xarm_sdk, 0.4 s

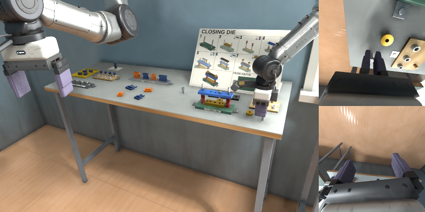R 547 -257 1118, 0 0 -100, 0 -100 0, 94. L 144 293 838, 0 0 -100, -94 35 0, 12. Base. Camera 968 80 1304, -87 -18 -47, -16 98 -8
right.set_servo_cartesian([546.7, -256.8, 1118.3, 180.0, 0.0, 0.0])
right.set_gripper_position(850)
left.set_servo_cartesian([143.7, 292.8, 837.5, -179.8, -0.1, -110.3])
left.set_gripper_position(109)
base.move(0.0, 0.0, 0.0)

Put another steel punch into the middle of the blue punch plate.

right.set_servo_cartesian([546.6, -256.8, 1118.4, 180.0, 0.0, 0.0])
left.set_servo_cartesian([127.1, 264.3, 891.2, -179.8, -0.1, -110.2])
left.set_gripper_position(0)
base.move(0.1, 0.0, 0.0)
